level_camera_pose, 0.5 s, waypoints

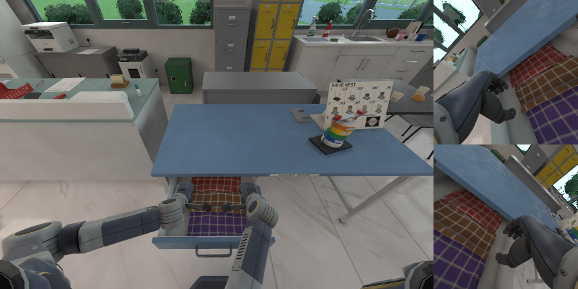R 116 647 326, 0 99 14, 0 -14 99, 49, tips 15 15 124, 21 79 125, 4 79 125, -13 79 122, -28 82 109. L -115 647 327, 0 99 13, 0 13 -99, 50, tips 15 -15 124, 21 -79 125, 4 -80 125, -13 -80 121, -28 -82 110. Base. Head 0 44. Camera 1478, 0 70 71, 100 0 0
R529662332500599514500486599049t500500500i500500500m500500500r500500500l500500500 L471662332500599513500513401050t500500500i500500500m500500500r500500500l500500500 B500500500 E500500

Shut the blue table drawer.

R529661330500599514500486599050 L471661330501599514500514401050l500501500 B409501502
